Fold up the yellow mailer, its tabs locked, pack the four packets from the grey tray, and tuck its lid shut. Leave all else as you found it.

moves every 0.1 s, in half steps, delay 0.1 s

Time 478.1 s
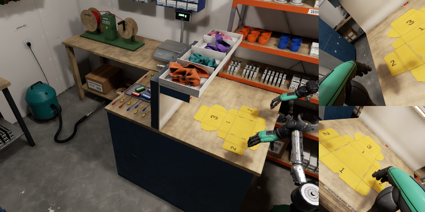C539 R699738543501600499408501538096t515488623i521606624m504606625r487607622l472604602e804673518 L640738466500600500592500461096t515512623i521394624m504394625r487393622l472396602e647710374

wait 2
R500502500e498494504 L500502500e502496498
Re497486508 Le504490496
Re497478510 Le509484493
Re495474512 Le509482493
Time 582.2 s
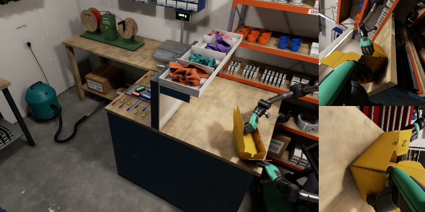C539 R637770526428569511497513401004t512537623i520556624m504555622r487554621l473557608e742730585 L641765443465580549478544413067t515494624i521412625m504412626r487412622l472410609e729732379

L490476555520510522500
L486476555518510524500
L482474552515510526500
L480474552515510526500
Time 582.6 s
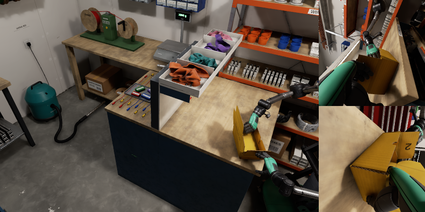C539 R637770526428568511497513401004t512537623i520556624m504555622r487554621l473557608e742729585 L639760454458567561466551421067t515494624i521412625m504413626r487412622l472410609e728736385

L480480552513508526500
L482488552511508525500
L485494549509508527500
Rt504527488i500487495 L491504547507506527500e486508533
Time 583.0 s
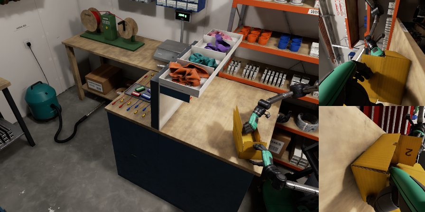C539 R637770526428569512497514401004t513537623i520556624m504554622r487554621l473557608e742729586 L634755466450549571449550430066t515494624i521415625m504412626r487412622l472410609e722739396

Rt504531485i500485494m501491495r501497499 L501516542506502521500i500495501
R503498494t505534482i500484492m501490494r501496499 L514522536502502514500i500495501
Rt505536481i500483492m500489494 L527528529501500510500i501495500
Rm500489494 L532530524499500508500
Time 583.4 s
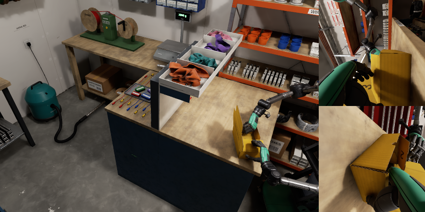C539 R637770526428569512497514401003t513537623i519556624m505554622r488553621l473557608e742730585 L635757475446539574440544433068t515495625i520412626m504412626r487412622l472410609e724742400

Rr500496498 L526524517499500506500
L519518510i502500500
L510510505
Lt501499500i502501500
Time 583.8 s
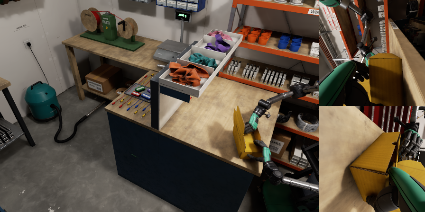C539 R638770526428568511497514401003t512537623i517555624m505554622r487553621l473557608e742730585 L640761478444537574439543433070t514496624i520410625m504412626r487412622l472410609e728745401

Lt501496500i501502500m500501499r500504500l500504500
Lt501491500i500504500m500502499r500505500l500505500
L502504500498498500500m500502500
L500506504490488497500i500504500m500502500r500503500l500502500
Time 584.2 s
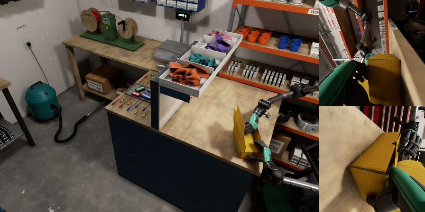C539 R638770526428568511497514401003t512537623i517555624m505554622r487553621l473557608e742729585 L640762478444537574439542433068t514495624i520411625m504414625r487416622l472415609e728745401

L495510508482478496500t502492500l500501500
L493510507480474496500t502492500i501505500m500502500r500502500l500502500
L493512507479472494500t503492500i501506500m500503500r500503500l500502500
L491512507479472492500i501506500m500503500r500503500l500503500
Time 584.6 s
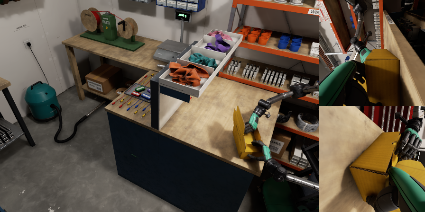C539 R638770526428568511497514401003t512537623i517555624m505554622r487553621l473557608e742729585 L638763478434546559452535420061t513490624i520413625m504416625r487418622l472417609e732745397

L489512505479472492500t502493500i500506500m500503500r500503500l500503500e497484470
L490510503477472491500t502493500i500506500m500503500r500503500l500503500e489480471
L492510501479472492500t501493500i500506500m500503500r500503500e488482479
L494508501481476492500t501493500i501507500m500503500r500503500l500503500
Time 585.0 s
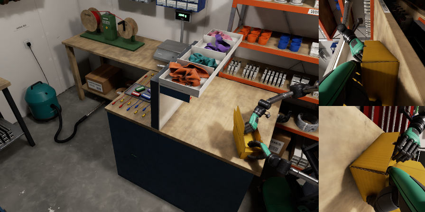C539 R638770526428568511497514401003t512537623i517555624m505554622r487553621l473557608e742730585 L636766479428557539469525408053t514486624i520417625m504420625r487422622l472420609e731742392

L494506499483482492500t501492499i501507500m500504500r500503500l500503500
L494510499487486493500t501491499i500507500m500504500r500503500l500503500
L494512497489486493500t501490499i500507500m500504500r500503500l500503500
L494514495491488493500t502489499i500508500m500504500r500504500l500503500
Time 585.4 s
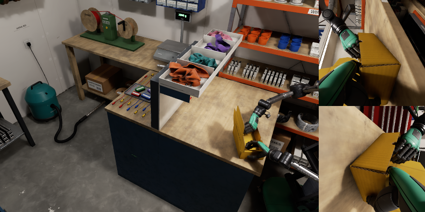C539 R638770526428568511497514401003t512537623i517555624m505554622r487553621l473557608e742729585 L635768478427566520486513402041t513479624i521423625m504425625r487426622l472424609e729741392

L497516494490490495500t502489498i500508499m500505499r500504500l500504500
L496518496492492495500t502488498i500508499m500505499r500504500l500504500
L498516496492494495500t502489497i500508498m500505499r500504500l500504500
L499510494496498496500t502488498i500507499m500505500r500504500l500504500
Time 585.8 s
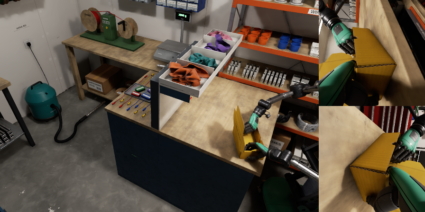C539 R638770526428568511497514401003t512537623i517555624m505554622r487553621l473557608e742729585 L634771476429569511492508401027t514472623i521430625m504430624r487430622l472428609e729742394

L499506494502502498500t502488497i500506499m500504500r500503500l500503500
L501504492504504500500t503488497i500506499m500504500r500503500l500503500
L501504492504506500500t503487496i500507498m500504499r500503500l501503500
L499504492506506501500t503486496i500508498m500504499r500503500l501503500
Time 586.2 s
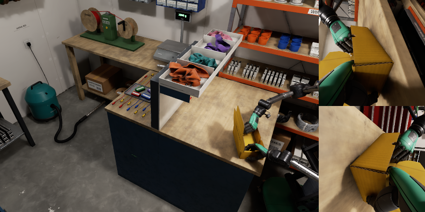C539 R638770526428568511497514401003t512537623i517555624m505554622r487553621l473557608e742729585 L634772475430570510493508401016t513467622i521436624m504436624r487435622l472433609e729742393

L499506490506506501500t503485495i499508498m500504499r500503500l500503500
Lt503484495i499508499l500503500
L498504496t503483494i500508498m500504499r500502500
Ri503482492r501495498 Lt503482493i500509497m500505499r500503500l500502500
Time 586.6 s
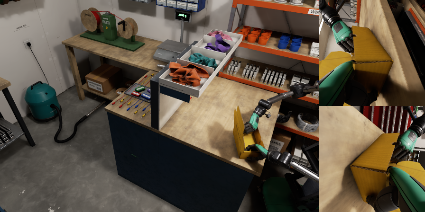C539 R638770526428568511497513401003t512537623i517555624m505555622r487553621l473557608e742729585 L634772474431571513492510401009t514464622i520440624m504439623r487439622l472437609e728741392

Lt503480493i500510497m500506499l500502500
Lt503479492i499510497r500502500l500502500
Lt504477491i499510497m501506498r500502500l500502500
Lt504476489i499511496m501507497r500503499l500503500
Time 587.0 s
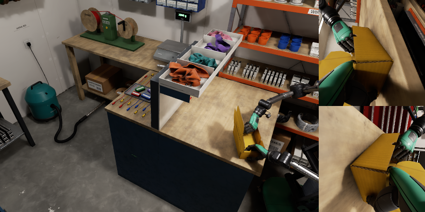C539 R638770526428568511497513401003t512537623i517555624m505554622r487553621l473557608e742729585 L634772474431571513492510401006t514463622i521442624m504442624r487441622l472439609e728741392

Lt504475489i500511496m500507497r501506498
Lt504474488i500511496m500507497l500502500
Rt505532485i503484493 Lt504473488
R496504504496500500500t504527488i503486494m500491495 L500504498502506504500l501502500
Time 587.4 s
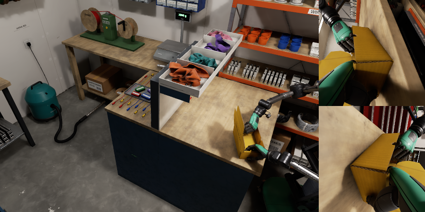C539 R638770526428568511497513401003t513537623i518555624m505554622r487553621l473557608e742729585 L634772474431571513492510401004t514463623i521444624m504443623r488443622l472442609e728741392

R496506504490498499500t503523491i503489496m500492496r500496498 L500502498499508508500t503476490i500509497m500506498
R495508506484496500500t502520492i501492497m500493496 L498500496499508512500t503479491i500507497
R495510508478494502500t502519493i500494498m500494497 L500500496500508516500t502481493m500505498r500503499
R495512510477494506500t502517494i499495498r501497498 L500504496500508520500t501482493i499506498
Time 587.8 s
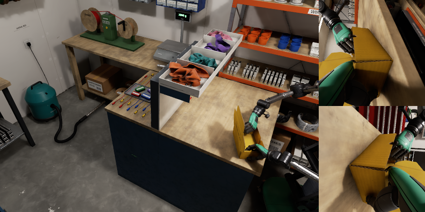C539 R638771526428569504499505400004t513537623i522556624m505555622r487554621l473557608e743729586 L634771474428569513489507401004t515463623i521444624m504443624r488443622l473442610e728740392

R495512510481496508500t502516494m499494497l500501500 L500510496502506520500t500483493i499505498m500504498
R495512508489498513500i500495498m500494497 L502512496502506518500i499504498
R495516506497500514500t503514495r501495498 L502516496502506516500t501482493i500505498m500503499
R495518506501502512500t503514496m500494498 L500518496t501483494i500505498
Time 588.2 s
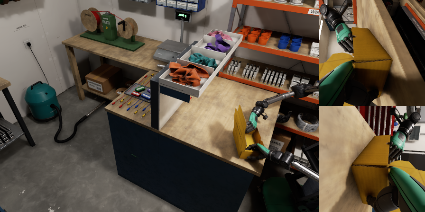C539 R638771526422562494502493400004t513537623i521556624m504556623r487556622l473559609e747731586 L634770474423563512489505401005t516463623i521444624m504444624r488443622l473443610e730741392

R495520506501500510500t504517494i499492497m500497500r501497499l500501500 L500520496503508512500
hold
R493522505
Ri499492497 Lm500503499
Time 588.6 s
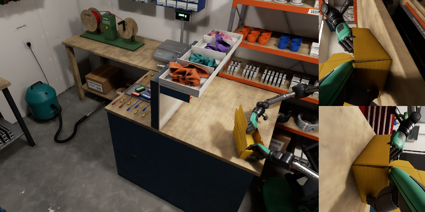C539 R638770526421561495501493400004t513538623i521557624m504557624r488558622l473560609e748731586 L634770474423563512489506401005t517464624i521444624m504443624r488443622l473442610e730741392

hold
R495522506501498508500t504520491i500490496m500494498 Lt501479491i499507497m501504498r500503499
Rt506532483i499483493m500491496r500494498 L500520496502508514500t503467483i499514494m501507496r500505498l500502499
R496524504501496510500t507536480i499481491m500489495l500499500 L500522496t504464480i499516493m501509496r501506498
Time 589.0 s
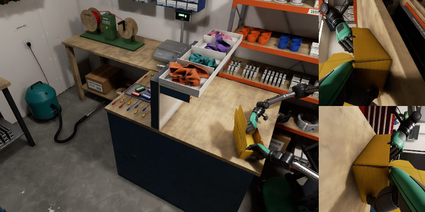C539 R638770526421561496500494400004t513539623i521557625m504558625r488558622l473560609e748731586 L634770474423563512489506401005t517463623i521444624m504443624r487443622l473442610e730741392

R496526504501496512500t507536480i499480491m501489495r501493497 L500526496502508516500t504463479i499517492m500510495
R494530503501496512500 L500530496502508516500t504463479
R496534504501496512500 L500534496502508516500
R496538504503496512500 L500536496502510518500r500506497
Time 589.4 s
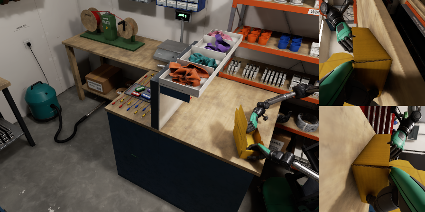C539 R638770526420559496501493400003t514539623i525556625m505557624r488558622l473560609e748731586 L634769474422562512490506401004t517463623i521444623m504444624r488443622l473442609e731742392

R496540504501496512500 L500538496502510520500
hold
R495546506
R488510501498500496500 L488508503500500496500
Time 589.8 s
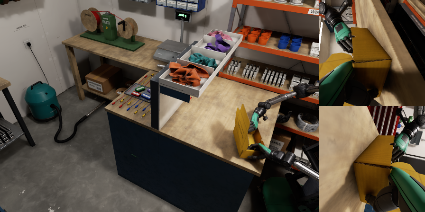C539 R638769526416554497504501400003t516539623i526557625m505557624r488556622l473559609e748731587 L634769474420559511489504401003t516462623i521444624m504444624r487443622l473443609e731742392

R488510503496502496500
R490508499 L488506501
hold
Rt505536479i494481491l500499500
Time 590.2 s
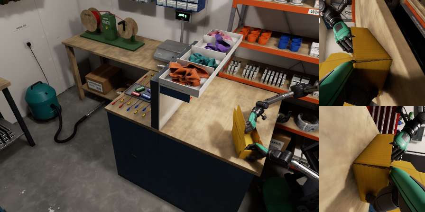C539 R635770527419558498502499400003t516539623i526557625m505557625r488557622l473559609e747730587 L632770474424564509491503400003t517462623i521444624m504443624r487443621l473443609e730742393

hold
R498510498498496504500 L496510498503504508500
R498514498496496504500 L496512498505504509500
R498518500493496505500i502480491l500499500 L496516496505506509500
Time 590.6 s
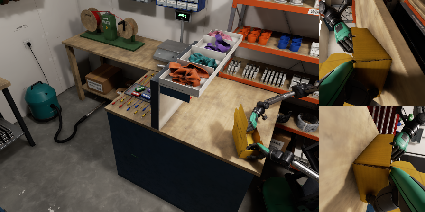C539 R636769527417556497502499400003t516539623i517557624m505557625r488557622l473558609e748731587 L633769474421561510490504401003t517462623i521444624m504444624r487443621l473443609e731742392

R496522502494494503500 L497520494505506511500
R496528502494494503500 L495524493505508513500t504463479m501509496r501505498
R496530504 L495526491504510515500
R496532504498492502500 L495528491504510517500
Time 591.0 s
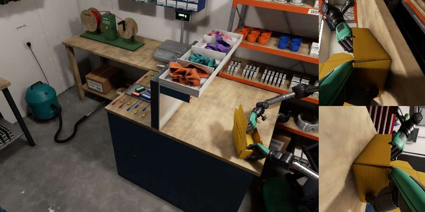C539 R636769527417556495502494400003t516539623i526556625m505557625r488557622l473558609e748731586 L633769474421560512490506401003t517462623i521444624m504443624r488443622l473442609e730742392

R496534504 L495528491504510517500
hold
R495534506498494502500
hold
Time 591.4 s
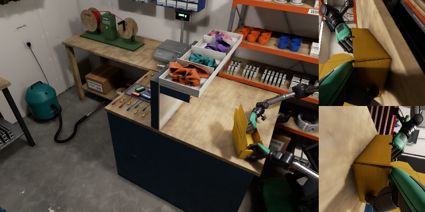C539 R636769527416554495504497400003t517538623i527556625m505557625r488557622l473557609e747731586 L633769474420559512489505401003t518462623i521444624m504444624r488443622l473443609e730742393

hold
hold
hold
R496534504487500493500t502534481i493483492m500491496r500496498l500499500 L495528491t503466481i499516493
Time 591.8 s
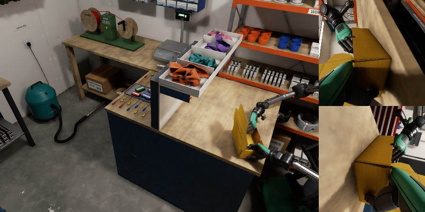C539 R635769527415553495506500400003t519538623i527557625m505556624r488556621l473557609e747731586 L633769474420559512489505401004t518462623i521444624m504444624r488443622l473442609e731742393

R498532504t501529485i493486494m500492497 L497526492503508510500t502470486i499513495m500508497r500504498
R498524504489498491500t501526488i494487494m500493497r500497499 L499520492499510508500t501474488i499511496m500507497
R500518502493498491500t501523490i496487495m500494497 L499512492499510508500t501477490i500510496m500506497r500504499l500501500
R502512502499498494500t501521491i498488495r500497499 L501508494497510508500t500479491i500510496r501503499
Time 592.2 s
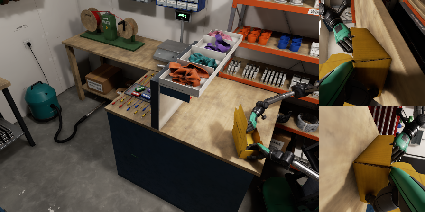C539 R636770527419559496503499400004t516539623i521558625m504558625r487557622l473557609e746730587 L633769474422562510490503401004t518462623i520443624m504443625r487443622l473442609e730742392

R502504500508496501500t502519492i499489496m500494497 L503502494493510511500t500480492i500509497
R502502500514496503500t503518492 L505500494489508513500t500481492m501505498
R502504500516498504500t503517493 L502502496485506512500t500482493
R500508502516498504500m500494498 L500506498485506510500t500483493r500502499l500501500
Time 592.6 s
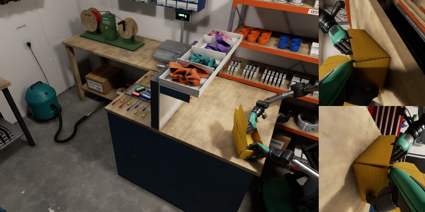C539 R636770527419559501504507400004t516539623i521559625m504558625r487556621l473557609e745729587 L633769474421561506488493401004t518461623i521442625m504443625r488444621l473443609e729741392

R500512502514498502500m500495498r501498499 L500510498487504509500m500505498
R500514502510500501500t502516494i500489496 L500514498t499484493
R500518502r500499500 L500518498495502506500r499500500
R502520502r500500501 L500520498m500504498r500501500
